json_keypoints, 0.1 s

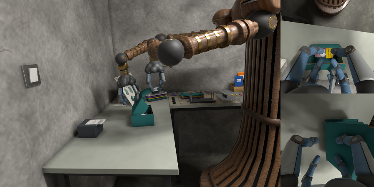R 760 -1 945, -12 -1 -99, -79 61 8, 84, tips 0 -51 179, 51 0 179, 0 52 180, -51 0 179. L 582 4 1017, 0 0 -100, -79 61 0, 39, tips 0 30 179, 30 0 179, 0 -29 179, -30 0 179. Base. Camera 531 1135 1236, 13 -97 -21, -99 -12 -8
{"right": {"points": [774.2, 1.0, 1063.8, 801.3, -32.2, 940.3, 719.3, 30.8, 948.9], "thumb": [0.0, -51.4, 179.3], "index": [51.2, 0.0, 178.7], "middle": [-0.1, 52.0, 179.7], "ring": [-51.4, 0.1, 178.8]}, "left": {"points": [581.3, 4.2, 1137.5, 558.4, 22.5, 1017.4, 605.2, -13.8, 1017.6], "thumb": [0.0, 29.6, 179.0], "index": [29.9, 0.0, 178.7], "middle": [0.3, -29.3, 178.8], "ring": [-29.6, 0.2, 178.8]}, "base": [0.0, 0.0, 0.000]}

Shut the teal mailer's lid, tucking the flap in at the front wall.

{"right": {"points": [772.7, -0.1, 1063.9, 800.7, -34.0, 940.5, 717.4, 30.0, 949.0], "thumb": [0.0, -51.5, 179.2], "index": [51.4, 0.1, 178.8], "middle": [0.9, 53.9, 179.6], "ring": [-52.2, 0.1, 179.4]}, "left": {"points": [578.0, 3.5, 1119.8, 555.2, 21.5, 999.7, 601.8, -14.6, 999.9], "index": [30.0, 0.0, 178.7], "middle": [0.3, -29.4, 178.7], "ring": [-29.9, 0.0, 178.9]}, "base": [0.0, 0.1, 0.000]}
